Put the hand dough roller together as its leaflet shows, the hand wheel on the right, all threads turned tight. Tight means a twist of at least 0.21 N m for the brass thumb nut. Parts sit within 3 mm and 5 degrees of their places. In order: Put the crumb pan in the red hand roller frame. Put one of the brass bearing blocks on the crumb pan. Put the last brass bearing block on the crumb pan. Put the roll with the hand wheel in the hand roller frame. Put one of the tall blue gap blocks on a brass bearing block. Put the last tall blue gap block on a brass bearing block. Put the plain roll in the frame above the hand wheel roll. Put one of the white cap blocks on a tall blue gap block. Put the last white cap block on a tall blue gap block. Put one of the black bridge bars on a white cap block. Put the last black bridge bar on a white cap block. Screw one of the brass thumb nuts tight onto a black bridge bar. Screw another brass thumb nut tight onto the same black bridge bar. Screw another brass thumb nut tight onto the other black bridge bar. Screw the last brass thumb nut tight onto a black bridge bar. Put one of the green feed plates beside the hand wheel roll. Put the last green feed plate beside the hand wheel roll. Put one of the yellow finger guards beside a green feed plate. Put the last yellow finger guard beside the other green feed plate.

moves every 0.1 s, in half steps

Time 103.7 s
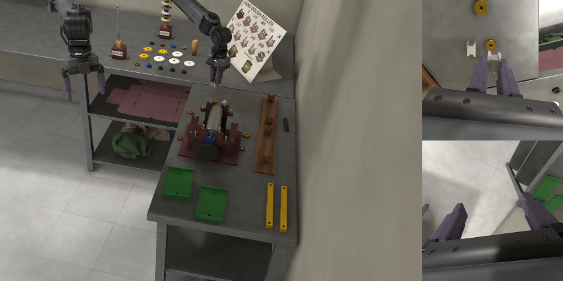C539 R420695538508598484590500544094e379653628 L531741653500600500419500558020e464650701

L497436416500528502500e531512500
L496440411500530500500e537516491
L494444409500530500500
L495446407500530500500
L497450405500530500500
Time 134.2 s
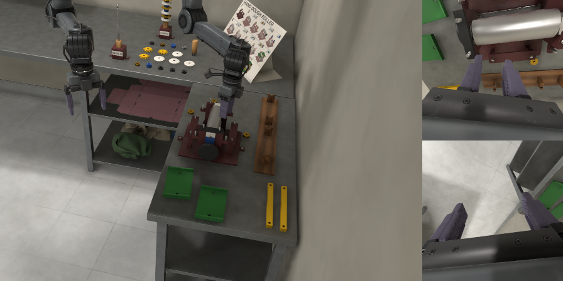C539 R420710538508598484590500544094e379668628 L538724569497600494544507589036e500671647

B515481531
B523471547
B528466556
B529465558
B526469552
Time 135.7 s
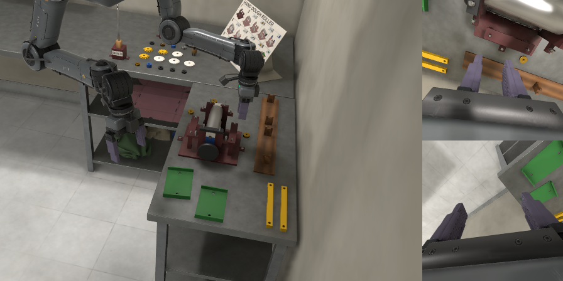C539 R463710488514598489560500580094e385668550 L553724569500600493499507600036e484671622

B505490515
B502492512
B502483525
B505470542
B507461554
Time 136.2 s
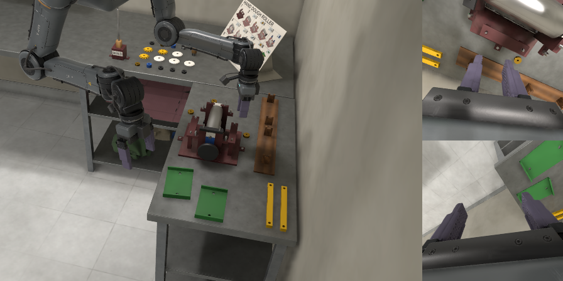C539 R471710483515599491552500586094e388668535 L553724572500600493489507599036e479671617

B508458559
B508461556
B506468546
B504479530
B501491514
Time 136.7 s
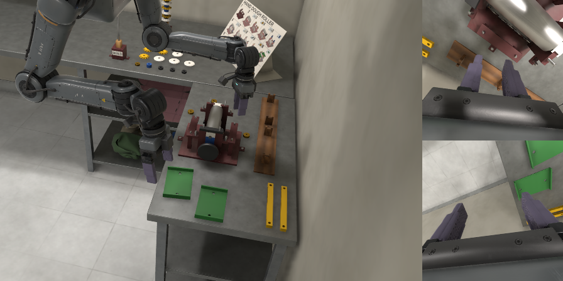C539 R487710472516598494535500594094e395668509 L551724575502600493471507595036e470671607

B499491513
B498481527
B497467544
B497458556
B497456559
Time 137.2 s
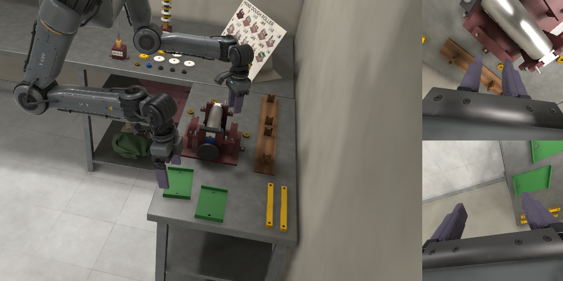C539 R493710469517598496525500597094e400668493 L546724578502600493461507592036e461671599

B497460554
B498469542
B499482525
hold
hold
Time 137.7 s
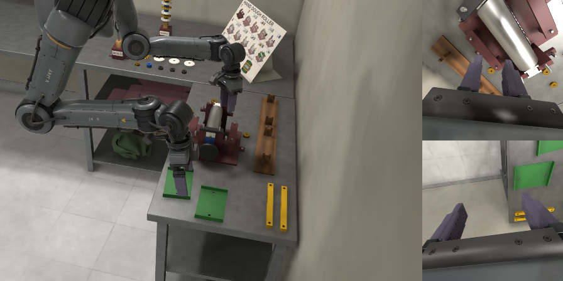C539 R504710463517598498510500600094e407668476 L540724579504600494447507585036e453671589

hold
hold
hold
hold
hold
hold
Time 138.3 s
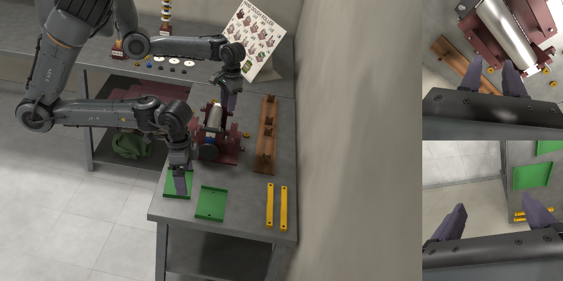C539 R504710464517598498510500600094e406668476 L540724580503600494447507585036e454671589

Le485504501
hold
Le481506502
hold
Le485504505
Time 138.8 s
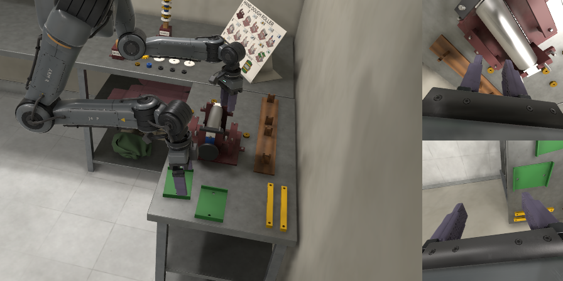C539 R504710464517598498510500600094e406668476 L540724580503600494447507585036e450672590

hold
Le489504506
L504494509500504500500
L506484520498512498500
L512482541495524497500
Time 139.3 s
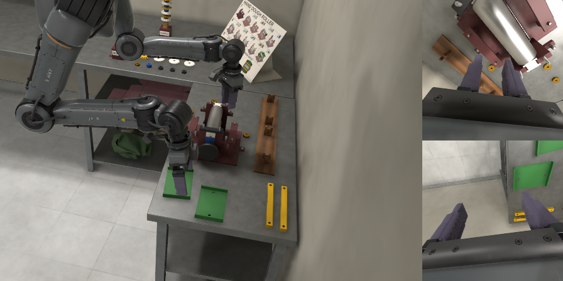C539 R504710464517598498510500600094e406668476 L541722583504600492453509588036e448672590

L511486566493538496500
L504496582489550496500
L491510592488558498500
L474526587488558498500
L462542578488554500500
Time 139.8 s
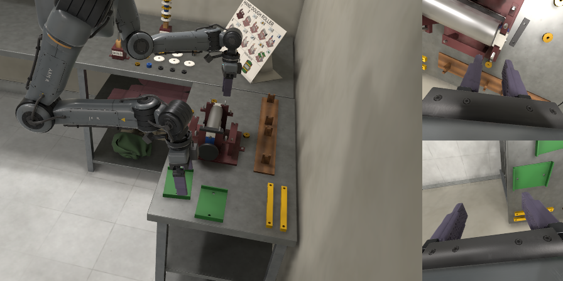C539 R504710464517598498510500600094e406668476 L539723603501598481496519598036e454670587

L461560561490544500500
L468574545494530501500
L479576524498516500500
L490570510500506500500
L498566502
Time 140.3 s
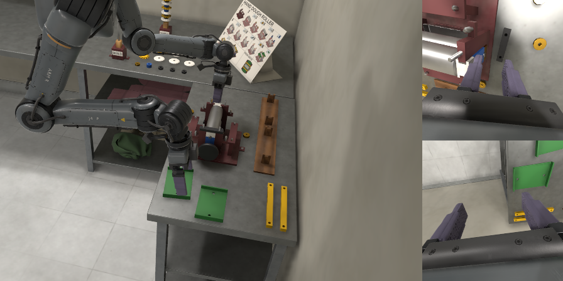C539 R504710464517598498510500600094e406668476 L532744614495597476520525595036e455671596

L502562500
L500562500
L500562500
L500554500
L500544500
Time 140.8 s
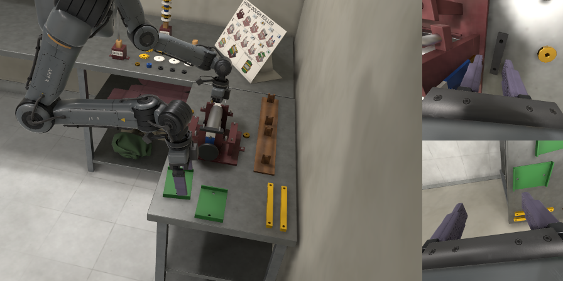C539 R504710464517598498510500600094e406668476 L532760614495597476520524595036e457670605

L500528500
hold
hold
hold
L500502500
L500512500
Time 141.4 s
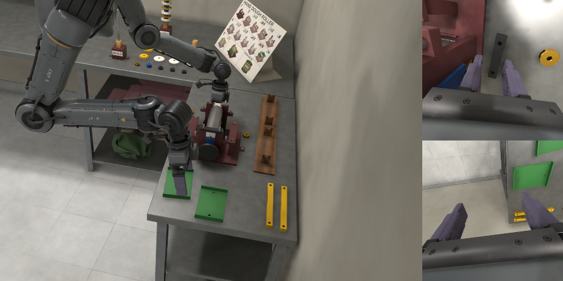C539 R504710464517598498510500600094e406668476 L532763614495597476520524595036e458669607

L500522500500502500500
L500526500
L500522502
L500512502
hold
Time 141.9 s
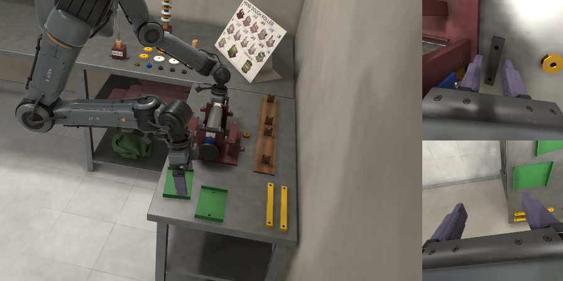C539 R504710464517598498510500600094e406668476 L532768614495597476521524595036e462667609

hold
L500500498500500500464
hold
hold
L500502500
hold
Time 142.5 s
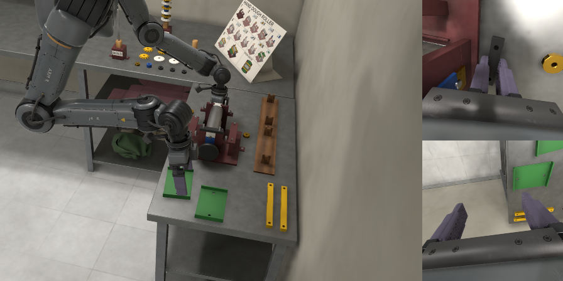C539 R504710464517598498510500600094e406668476 L532769614495597476521524595017e462667609

hold
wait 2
L500492500
L500484500
L500480500
L500480500
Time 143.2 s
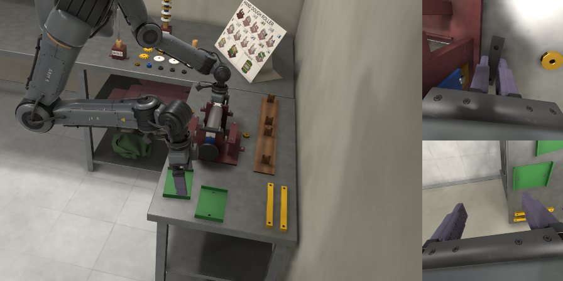C539 R504710464517598498510500600094e406668476 L532766614495597476521524595017e460668608

L500480500
L500480500
L500482500
L500482500
L500480500
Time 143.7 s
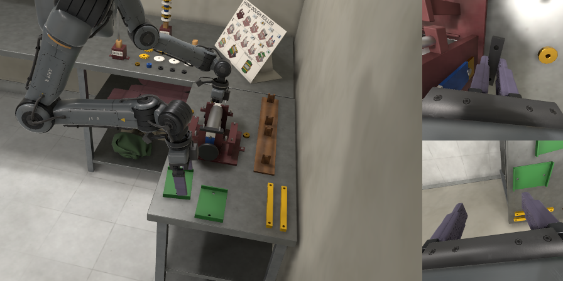C539 R504710464517598498510500600094e406668476 L532761614495597476521524595017e457670606

L499482504
L489498516
L480518527
L475536534500498500500
L477544532
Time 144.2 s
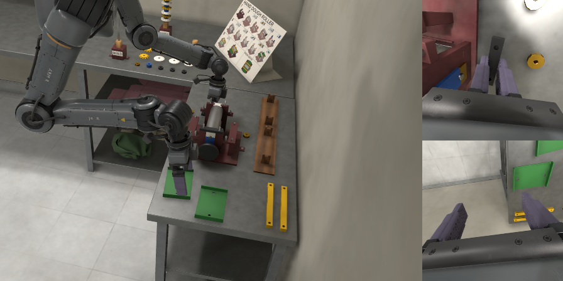C539 R504710464517598498510500600094e406668476 L529761618495597476521524595017e456670608

L486538520
L494526509
L500514502
hold
hold
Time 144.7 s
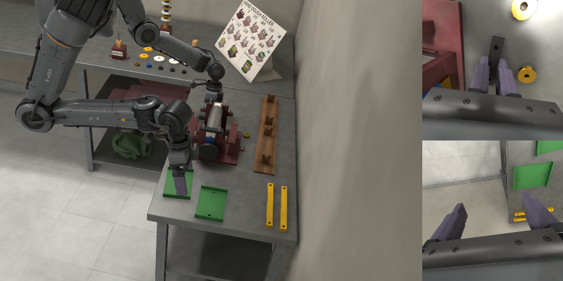C539 R504710464517598498510500600094e406668476 L526769622495597476520524595017e457669612

hold
L500500500500500500510
L500500500500500500507
hold
hold
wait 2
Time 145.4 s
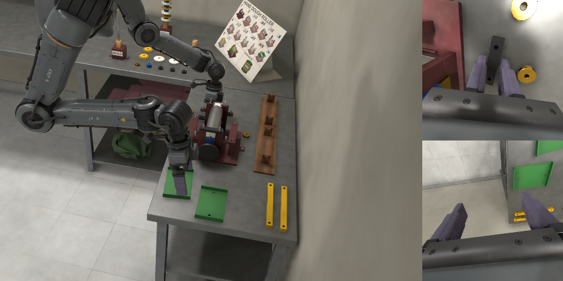C539 R504710464517598498510500600094e406668476 L526769622495597476520524595024e457669612

L500492500
L500478500
L498474500503500496512
L500480500509500487500
L498488500514498480500
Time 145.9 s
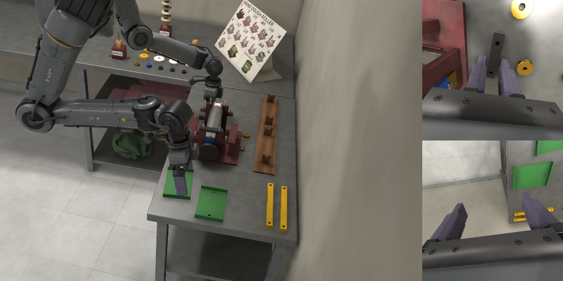C539 R504710464517598498510500600094e406668476 L526763622501598481521518596024e451671609

L498490500517498477500
L500490500517498477500
L500492500515498478500
L500498498511498484500
L498508500508500491500
